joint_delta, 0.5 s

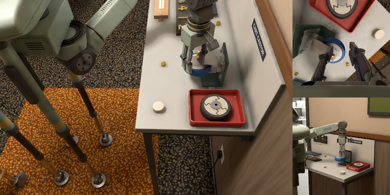R joints -51 111 67 104 63 105 -3, 652 -46 975, 0 0 -100, -85 -53 -1, 47. Torso joints 549. Camera 578 -626 1549, -11 60 -79, 99 7 -8

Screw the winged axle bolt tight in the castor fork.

R426494472555475500446499
